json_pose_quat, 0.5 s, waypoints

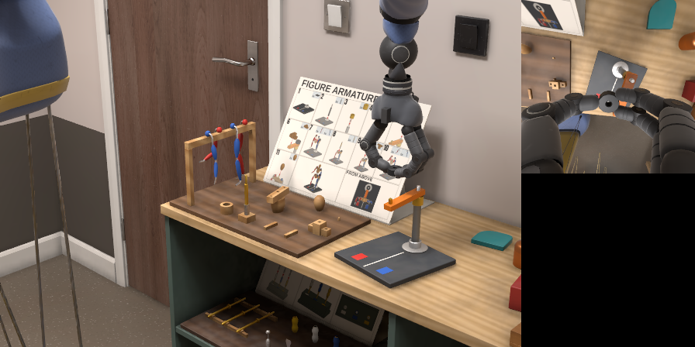R 741 -506 189, -1 -2 -100, -6 -100 2, 22, tips 0 -24 158, 15 20 160, -15 21 160. Base. Camera -769 -1289 825, 75 56 -35, 60 -80 -1
{"arm": {"position": [0.741, -0.506, 0.189], "rotation": [0.011, 1.000, -0.028, -0.004], "gripper": 0.022, "thumb": [0.000, -0.024, 0.158], "index": [0.015, 0.020, 0.160], "middle": [-0.015, 0.021, 0.160]}, "base": [0.000, 0.000, 0.000]}

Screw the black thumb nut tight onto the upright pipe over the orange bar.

{"arm": {"position": [0.746, -0.555, 0.179], "rotation": [0.015, 0.998, 0.059, -0.006], "gripper": 0.007, "thumb": [0.000, -0.020, 0.157], "index": [0.015, 0.015, 0.157], "middle": [-0.015, 0.016, 0.158]}}
